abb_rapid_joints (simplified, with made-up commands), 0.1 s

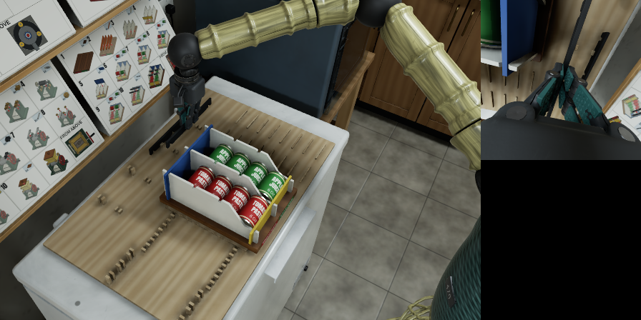R joints 122 48 48 82 -67 -77 -44, 842 -442 970, 1 -1 -100, 92 -39 1, 5. Torso joints 576. Camera 600 485 1884, 6 -66 -75, -99 -14 4
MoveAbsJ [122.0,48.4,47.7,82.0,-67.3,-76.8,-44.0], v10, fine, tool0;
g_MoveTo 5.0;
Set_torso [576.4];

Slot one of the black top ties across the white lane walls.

MoveAbsJ [125.8,48.8,48.4,85.6,-66.5,-79.8,-41.0], v400, fine, tool0;
g_MoveTo 0.0;
